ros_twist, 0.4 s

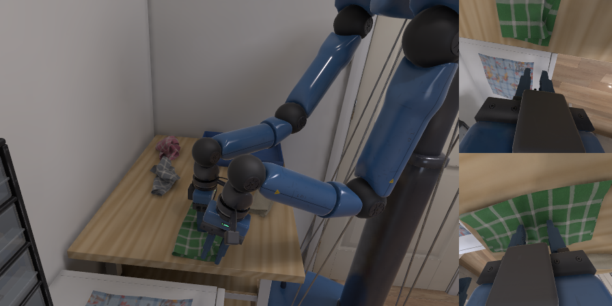R 512 134 19, 0 0 -100, -15 -99 1, 46. L 484 314 73, 26 0 -96, -95 18 -26, 22. Base. Camera 480 828 583, -3 -90 -44, -100 0 6

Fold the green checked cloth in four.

right_twist: {linear: {x: 0.011, y: -0.003, z: 0.004}, angular: {x: 0.00, y: 0.00, z: 0.00}}
right_gripper: {position: 0.056}
left_twist: {linear: {x: 0.000, y: 0.000, z: 0.000}, angular: {x: 0.00, y: 0.00, z: 0.00}}
left_gripper: {position: 0.022}
cmd_vel: {linear: {x: 0.000, y: 0.000}, angular: {z: 0.000}}
